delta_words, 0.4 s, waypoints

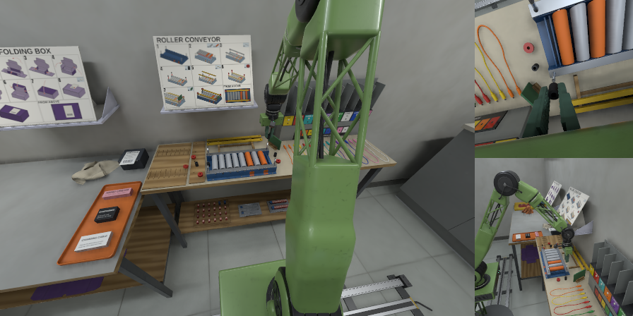R 174 502 741, 0 100 1, -99 1 -15, 16. Base. Camera 627, 0 66 75, 100 0 0

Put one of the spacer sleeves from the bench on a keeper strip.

R right 1 down 22 away 2 tipleft 1 close 7 B500500500
